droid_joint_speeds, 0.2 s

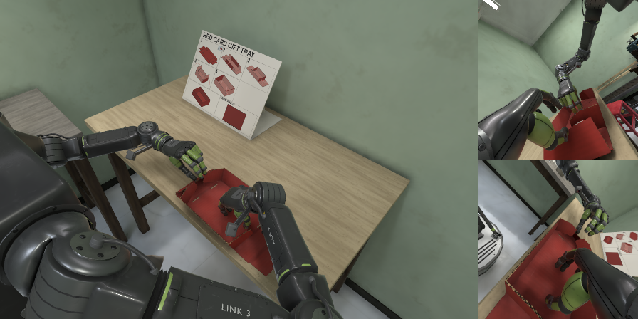R joints 50 55 -69 108 -95 51 133, 415 -153 837, 14 0 -99, 7 100 1, 55, tips 15 12 124, 24 82 125, 6 82 125, -10 40 66, -22 39 60. L joints 28 32 -41 86 127 -56 -89, 433 16 887, 4 -75 -66, -1 66 -75, 40, tips 17 -25 123, 23 -80 125, 6 -80 125, -10 -40 66, -22 -39 59. Torso joints 430. Base. Camera 37 -467 1538, 56 45 -69, 62 -78 0

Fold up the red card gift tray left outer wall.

[0.00, -0.01, 0.00, -0.01, 0.01, 0.00, -0.01, 0.35, 0.000, 0.000, 0.000, 0.000, 0.000, 0.000, 0.000, 0.000, 0.000, 0.000, 0.000, 0.000, 0.000, 0.000, 0.000, 0.06, -0.05, -0.14, -0.14, 0.09, 0.00, -0.14, 0.56, 0.002, 0.021, 0.005, 0.000, 0.000, 0.000, 0.000, 0.000, 0.000, 0.000, 0.000, 0.000, 0.000, 0.000, 0.000, 0.000, 0.000, -0.002, 0.00]
